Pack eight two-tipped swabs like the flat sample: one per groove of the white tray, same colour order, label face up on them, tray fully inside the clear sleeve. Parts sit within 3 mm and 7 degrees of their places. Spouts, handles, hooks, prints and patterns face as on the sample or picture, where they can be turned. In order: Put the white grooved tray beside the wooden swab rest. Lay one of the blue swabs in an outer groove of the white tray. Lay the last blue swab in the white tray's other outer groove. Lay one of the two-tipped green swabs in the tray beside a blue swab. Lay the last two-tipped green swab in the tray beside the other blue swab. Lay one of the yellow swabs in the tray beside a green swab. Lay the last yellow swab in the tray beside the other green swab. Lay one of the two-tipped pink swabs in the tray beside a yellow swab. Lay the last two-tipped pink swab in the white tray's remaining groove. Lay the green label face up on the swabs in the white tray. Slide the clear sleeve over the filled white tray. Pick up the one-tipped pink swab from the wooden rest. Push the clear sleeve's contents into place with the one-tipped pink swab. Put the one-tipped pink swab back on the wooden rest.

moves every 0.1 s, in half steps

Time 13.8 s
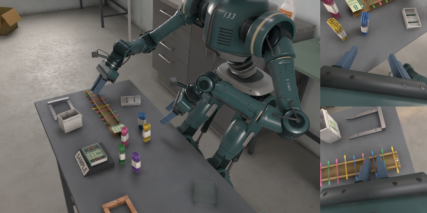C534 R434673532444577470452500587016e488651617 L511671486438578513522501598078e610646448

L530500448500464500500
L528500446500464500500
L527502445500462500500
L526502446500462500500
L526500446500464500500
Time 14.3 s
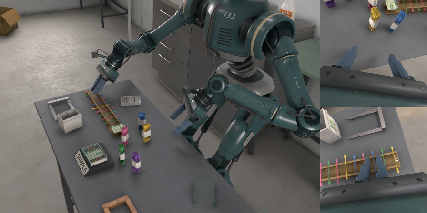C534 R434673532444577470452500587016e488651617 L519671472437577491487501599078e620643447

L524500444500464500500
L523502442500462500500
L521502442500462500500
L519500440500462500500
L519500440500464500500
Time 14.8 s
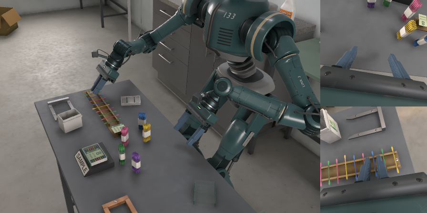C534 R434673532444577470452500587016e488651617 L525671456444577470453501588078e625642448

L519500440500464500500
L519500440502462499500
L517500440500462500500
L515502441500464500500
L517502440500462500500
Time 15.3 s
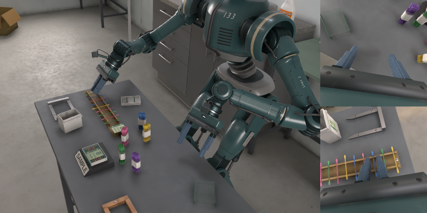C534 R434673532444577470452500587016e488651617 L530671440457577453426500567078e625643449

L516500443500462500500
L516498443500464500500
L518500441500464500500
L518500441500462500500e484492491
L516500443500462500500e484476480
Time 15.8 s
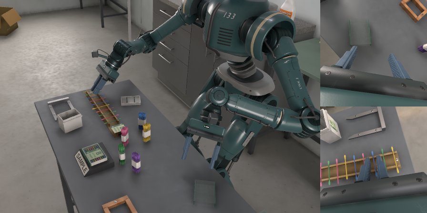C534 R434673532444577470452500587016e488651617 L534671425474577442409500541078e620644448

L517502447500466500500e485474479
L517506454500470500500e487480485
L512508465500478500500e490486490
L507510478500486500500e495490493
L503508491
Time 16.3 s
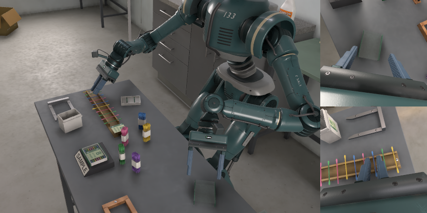C534 R434673532444577470452500587016e488651617 L538673413491577436401500514078e617639444

L502502499500498500500
hold
hold
R502510499
R503518498
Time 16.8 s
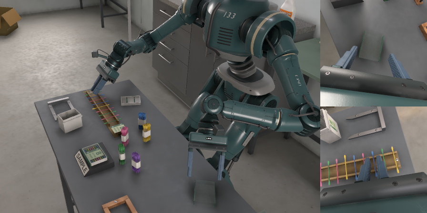C534 R435673532444577470452500587016e489651617 L539673412492577436401500513078e617639444

R503520498e510514500
R502518499
R502512499
hold
hold
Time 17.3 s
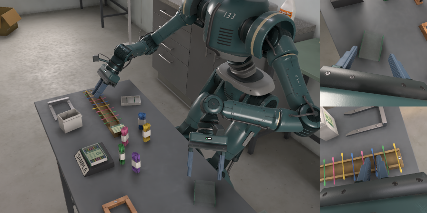C534 R435677532444577470452500587016e490653617 L539673412492577436401500513078e617639444

R500500500499500498485
hold
hold
hold
hold
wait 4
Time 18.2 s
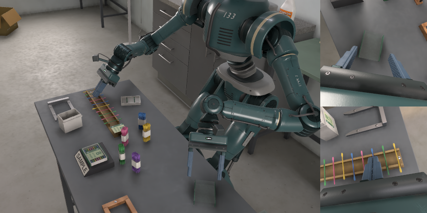C534 R435677532445578469452500587000e490653617 L539673412492577436401500513078e617639444

R502488499
R507476500501502502500
R527470503509508503500e485482493
R551474503518516505500e474472484
R566488503522520507500e473470472
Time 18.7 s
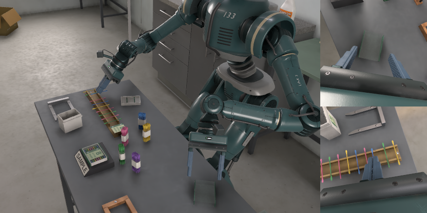C534 R441671532442578478457493590000e487649615 L539673412492577436401500513078e617639444

R573498503525524507500e476470458
R578502504526526506500e480470446
R575502506526524506500e485476440
R561502504521520505500e491482445
R549500497515514504500e474446452
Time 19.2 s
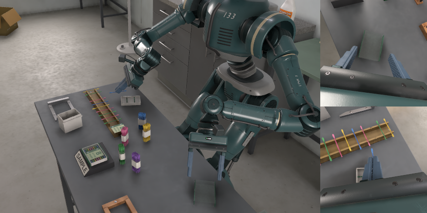C534 R460671533435575507478471593000e482643602 L539673412492577436401500513078e617639444

R542500500514512503500e455400453
R536502507514514503500e464402452
R537512508514514503500e484426445
R539520504514512503500e498442441
R526526502508510502500e502462457
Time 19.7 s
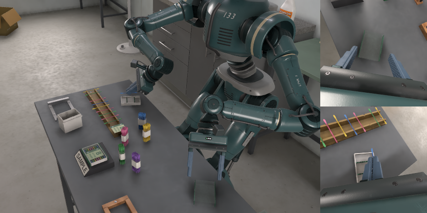C534 R471673534433570524490459591000e476621587 L539673413492577436401500513078e617639444

R513526501e503480476
R503518501e502494492
Re501498497
hold
hold
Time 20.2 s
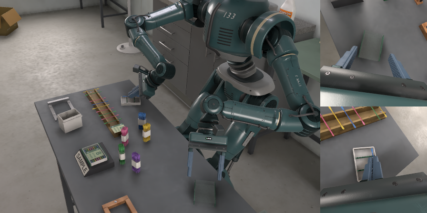C534 R473677534434570527492458590000e476619584 L539673413492577436401500513078e617639444

R499502503502498499500
R497504507502496499500e495484503
R496506505e496480501
R497504502500498500500e498484497
R500504500e499490496
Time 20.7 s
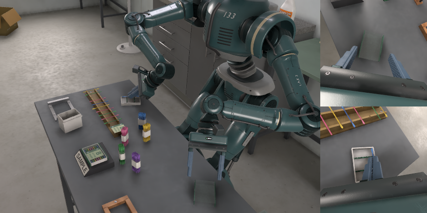C534 R472678535433570525490458590000e476616584 L539673412492577436401500513078e617639444

R500502500500500500510e500488493
R500500500500500500508
hold
hold
R500498500
R500490500
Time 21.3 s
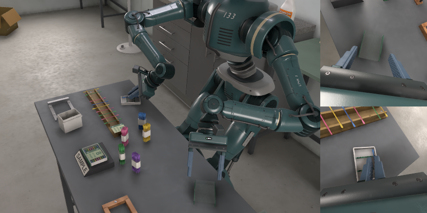C534 R472678535433570525489458590007e475614583 L539673412492577436401500513078e617639444

R496480498500498500500e496474501
R482474491493492497500e491456508
R463474482485486496500e487456526
R451486478481484494500
R445496473478480493509
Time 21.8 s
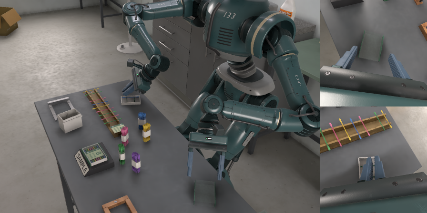C534 R467673532434573515482464592007e473606589 L539673412492577436401500513078e617639444

R441500471475478493500
R441498471475478493500
R441498471475478493500
R445498470477478494500
R450500474479480495500
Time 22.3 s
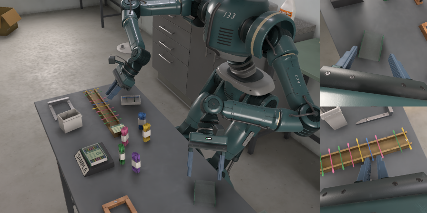C534 R449672524439578483460488591016e470605602 L539673412492577436401500513078e617639444

R457500476481484494500e498500528
R470502484485488496500
R482500491492492498500
hold
R499500498
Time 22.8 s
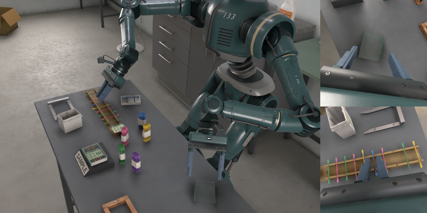C534 R442672520444577469451499587016e470605608 L539673413492577436401500513078e617640444

hold
hold
R499510498498500501500
R499518496
R498520497497500499500
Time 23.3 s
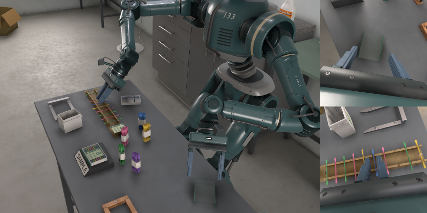C534 R442675519444576469451500587016e470607607 L539673412492577436401500513078e617640444

R499516498
R500510500
hold
R500500500
R500500500500500500484
hold
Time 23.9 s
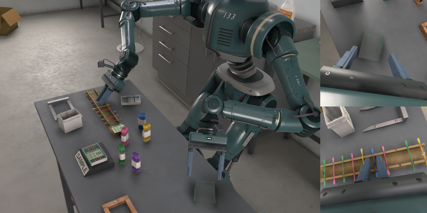C534 R442677519444576468451501587013e470608607 L539673412492577436401500513078e617640444

R500502500
hold
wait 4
R502500499
R503492501
R506480501499502498500
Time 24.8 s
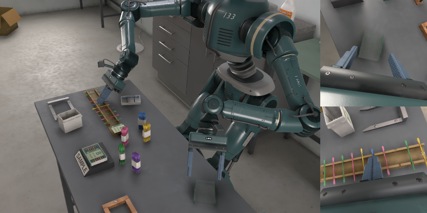C534 R442676519444576468451501587000e470608607 L539673412492577436401500513078e617640444

R521474505492508498500
R539476507485514496500
R553486510480518492500e501508516
R557496512478522493500e502514513
R561500511475524493500e502520510
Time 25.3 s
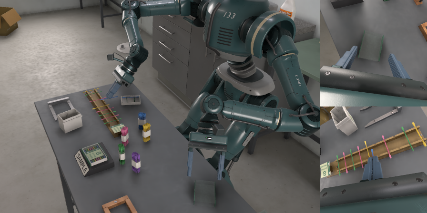C534 R453671521443574465464515592000e470609611 L539673412492577436401500513078e617639444

R561502511475522493500
R561502511477522492500
R560502512477522492500
R556506510478520493500
R546512507482516495500
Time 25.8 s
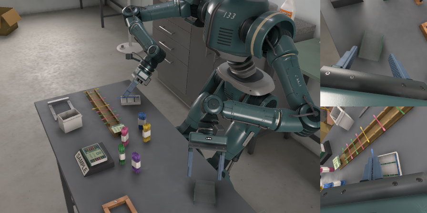C534 R469672524440570461484537591000e471617613 L539673413492577436401500513078e617639444

R529518504491510497500
R514520503496506498500e503512493
R504514502
hold
hold
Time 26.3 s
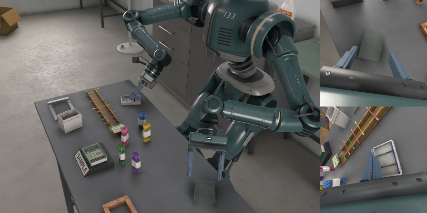C534 R473676525440569461490542590000e472621612 L539673412492577436401500513078e617639444

hold
R498504501500498500500
R498510504
R498512504500498500500
R499512503
R498508501
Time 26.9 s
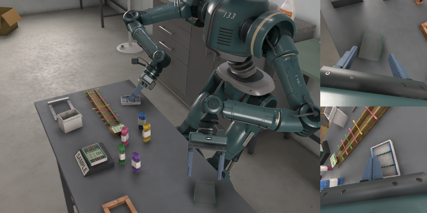C534 R473678526440569460489542590000e473622613 L539673412492577436401500513078e617639444

R500504500499500498510
R500500500500500500508
R500500500500500500500
hold
R500498500
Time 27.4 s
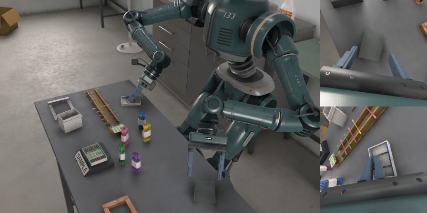C534 R473678526440569460489543590007e473622613 L539673412492577436401500513078e617639444

R498490497503498501500
R492480491506496501500
R479480473512488504500
R467484460519482506500e492466464
R459490451523478508500e494466456
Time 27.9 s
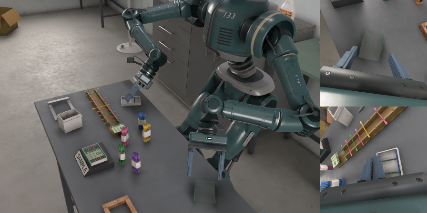C534 R468674521442571461480534592007e471617609 L539673413492577436401500513078e617639444

R455494446526476509509e496466449
R455496446527476508500
R455494446526476509500
R457494449525478507500
R462496456522480507500
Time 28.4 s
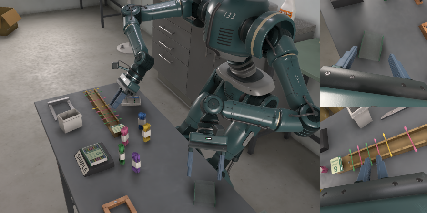C534 R456673506444576467459509591016e472610595 L539673412492577436401500513078e617639444

R472496466516484506500
R484498480509490503500
hold
R499500498
hold
hold
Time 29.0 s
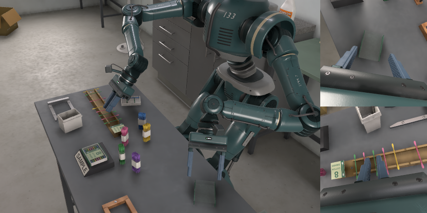C534 R452673501444577468451500587016e473608589 L539673413492577436401500513078e617639444

R498508501
R497516499501500502500
R499520498
R502516499
R500510500
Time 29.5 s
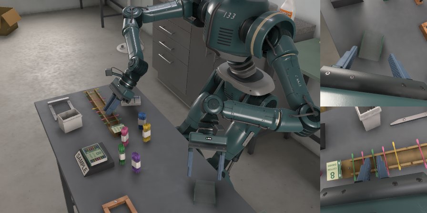C534 R452676501444577469451500587016e473610589 L539673412492577436401500513078e617639444

hold
R500500500
R500498500500500500484
R500500500
hold
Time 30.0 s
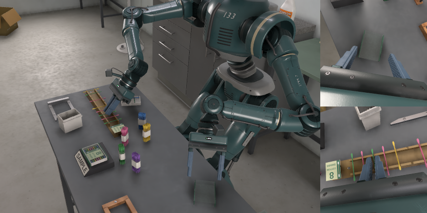C534 R452677501444577469451500587009e473611589 L539673412492577436401500513078e617639444

hold
hold
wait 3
R500498500
R501488502e498488501
R504478509503502501500e497478502
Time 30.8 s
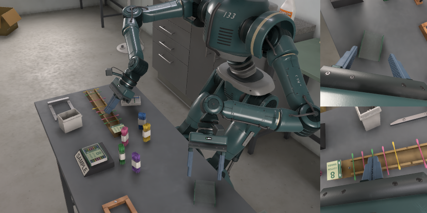C534 R452676501444577469451500587000e473610589 L539673412492577436401500513078e617639444

R517474532509510503500
R533482558515520504500
R541490574519526506500
R547498582522528507500
R550500587522528507500
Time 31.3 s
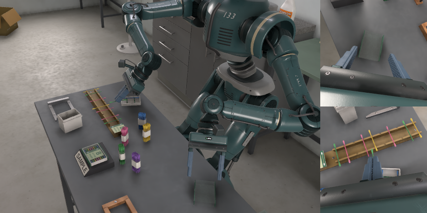C534 R462671518436577493470484594000e473606589 L539673412492577436401500513078e617639444

R549500585522528507500
R544504574520526508500e504500485
R538510561519522506500e505496482
R525518539512514504500e505494482
R511522519506506501500e504496488
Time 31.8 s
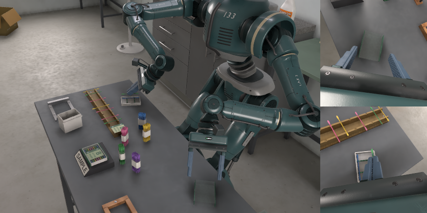C534 R471674534433573515488469594000e474605586 L539673413492577436401500513078e617639444

R503516508e503502493
Re501498497
L500502500
hold
hold
R501500497
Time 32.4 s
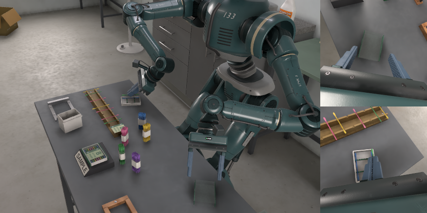C534 R472675534433573515488469594000e474605585 L539673412492577436401500513078e617639444

R501502494500502500500
R503506493
R503508493
R501510497
R499512498
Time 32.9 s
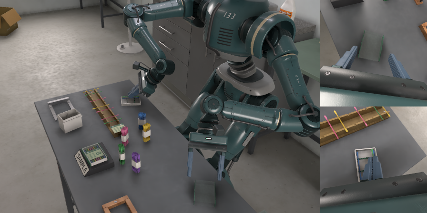C534 R472677533433573516489469594000e474606584 L539673412492577436401500513078e617639444

hold
R502504499500500500510
R502502499500500500508
hold
hold
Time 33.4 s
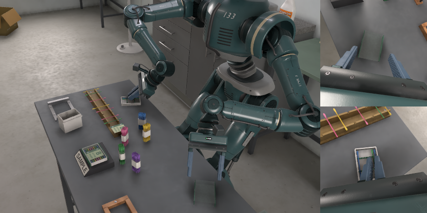C534 R472678533433573516489469594007e475607583 L539673412492577436401500513078e617639444

R500498500
R500488500
R497476492499498498500
R489474466494492495500
R480478436489484491509
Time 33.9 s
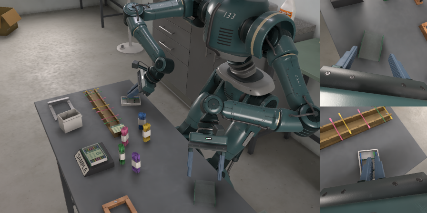C534 R471674530434574513486471595007e474605584 L539673412492577436401500513078e617639444

R474486413486480487500
R469494400483476485500
R467500394481474484500
R469500395483474485500
R472500400481476486500
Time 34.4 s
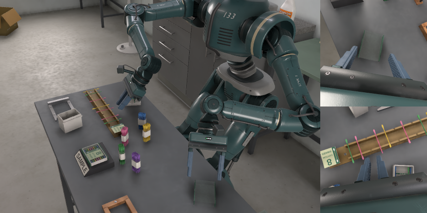C534 R463673504445582489463488592016e476605579 L538673412492577436401500513078e617639444

R474500411482478488500
R482500435487484492500
R490500461493490493500
R496500481
R497500495497498499500
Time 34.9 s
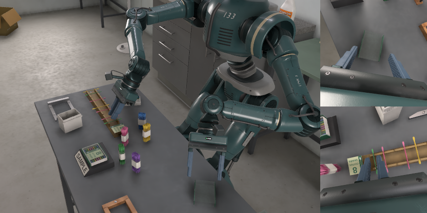C534 R459672489453585475452499588016e478608575 L539673412492577436401500513078e617639444

hold
hold
R500510500
R501518502
R501520502
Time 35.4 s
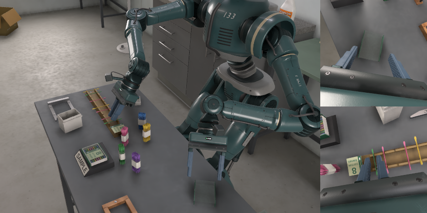C534 R459674489453584474451500587016e478609575 L539673412492577436401500513078e617639444

R500518500
R500512500
hold
hold
R500500500501500502484
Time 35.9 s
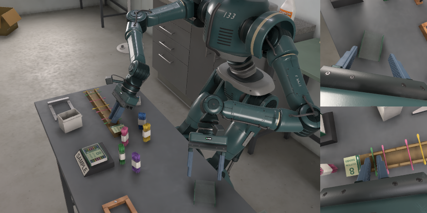C534 R459677489453584474451500587016e478610575 L539673412492577436401500513078e617639444

hold
hold
hold
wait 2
R500498500
R499488503
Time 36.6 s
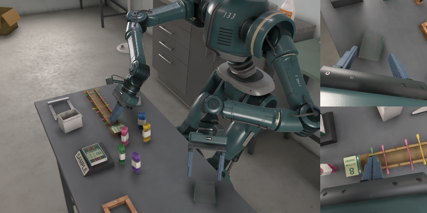C534 R459677489453584474451499587000e479610575 L539673412492577436401500513078e617639444

R504476509497502499500e492482513
R514474534491510497500e480476538
R524480563487518495500e473486563
R530490582483524493500e473502577
R536498590478528493500e476508585
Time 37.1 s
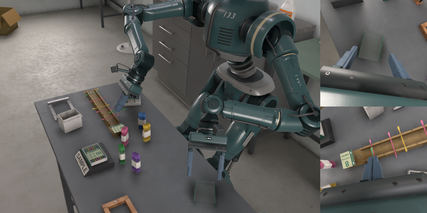C534 R463671501452583472462510592000e473607587 L538673412492577436401500513078e617639444

R536504594478528493500e482514586
R535504593480528492500e488518584
R531504580481526494500e495518569
R527512567484522494500e498516557
R516520540492512496500
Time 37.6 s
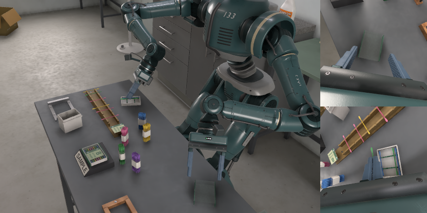C534 R472672523450580468486529595000e470611608 L539673412492577436401500513078e617639444

R508522519496506498500
R502516506500502500500
hold
hold
hold
R500504500
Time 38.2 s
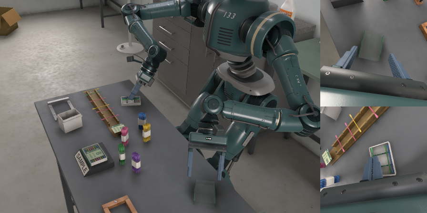C534 R473676526450580468488530595000e471613610 L539673412492577436401500513078e617639444

R499508498499500498500
R499512498
R498512501
R500510500
R500506500500500500510
